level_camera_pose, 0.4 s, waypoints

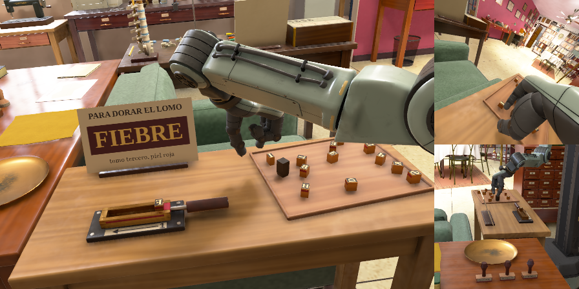R 47 356 628, -5 99 16, 87 -4 49, 14, tips 19 33 148, 20 79 150, 8 52 89, -13 48 79. Camera 1213, -4 49 87, 100 7 0
R512589407495599516587496549014t500500500i500500500m500500500r500500500

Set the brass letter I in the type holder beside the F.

R523595415498597526597496523014i500499500
